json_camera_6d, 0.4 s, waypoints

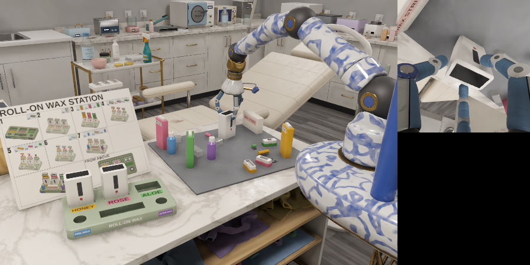R 128 -82 1487, -8 89 45, -71 27 -66, 58, tips 0 -37 147, 33 18 147, -32 18 147. Base. Camera 622, 1 -92 -39
{"arm": {"position": [0.128, -0.082, 1.487], "rotation": [0.704, 0.375, -0.603, -0.705, 0.268, -0.656], "gripper": 0.058, "thumb": [0.000, -0.037, 0.147], "index": [0.033, 0.018, 0.147], "middle": [-0.032, 0.018, 0.147]}, "base": [0.000, 0.000, 0.000]}

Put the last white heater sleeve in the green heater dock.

{"arm": {"position": [0.128, -0.079, 1.489], "rotation": [0.704, 0.375, -0.603, -0.705, 0.269, -0.656], "gripper": 0.034, "thumb": [0.000, -0.028, 0.146], "index": [0.024, 0.013, 0.145], "middle": [-0.024, 0.014, 0.145]}, "base": [0.000, 0.000, 0.000]}
